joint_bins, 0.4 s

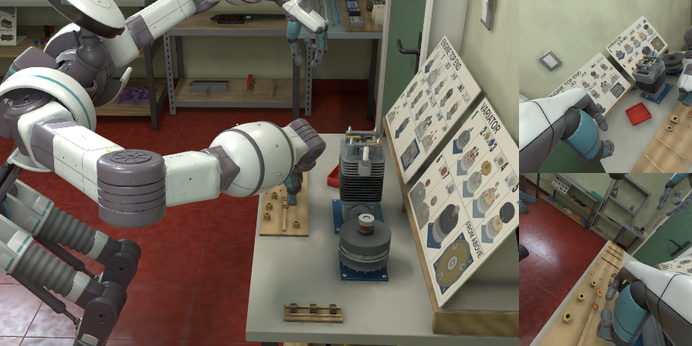R joints -41 127 72 107 124 -51 -50, 681 -130 40, 0 3 -100, 0 100 3, 8, tips 24 38 133, 26 79 135, 9 54 93. L joints 146 58 -84 113 87 -76 37, 719 197 286, 0 0 -100, -94 35 0, 11, tips 21 -36 153, 23 -80 155, 9 -54 93. Torso joints 275. Base. Camera 686 -1513 896, -5 87 -49, 100 5 -1

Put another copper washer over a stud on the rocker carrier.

123 128 122 134 121 140 130 18 128 128 128 128 128 128 128 128 128 128 128 128 128 128 128 128 23 128 128 128 128 128 128 128 128 128 128 128 128 128
